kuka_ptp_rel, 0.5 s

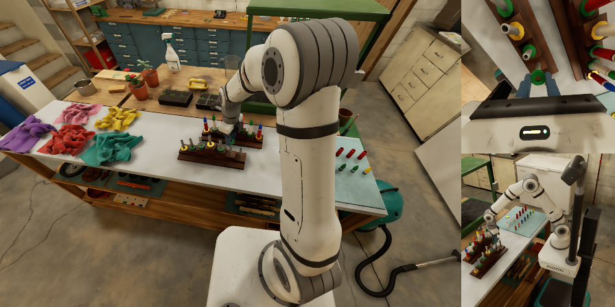R joints -26 25 108 0 47 -38, 509 217 149, 0 0 -100, 89 -45 0, 29. Torso joints 562. Base. Camera -1 159 707, 62 7 -79, 11 -99 0

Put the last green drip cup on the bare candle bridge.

PTP_REL {A1 0.05, A2 4.44, A3 1.67, A4 0.03, A5 -6.12, A6 -0.08}
GRIP(1.3)
